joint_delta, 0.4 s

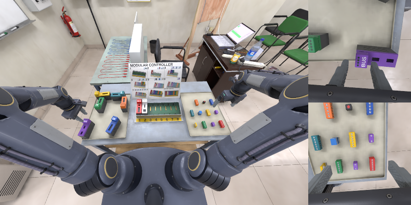R joints 24 18 -9 93 -16 59 -25, 400 -465 181, 0 0 -100, 0 -100 0, 110. L joints 15 17 -21 104 -13 49 57, 369 439 141, 1 -1 -100, -99 11 -1, 42. Torso joints 525. Base. Head -2 54. Camera 45 -2 729, 58 -2 -81, -4 -100 0

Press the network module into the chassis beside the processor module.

R500500500500500500500500 L520519497504503471478500 B500500500
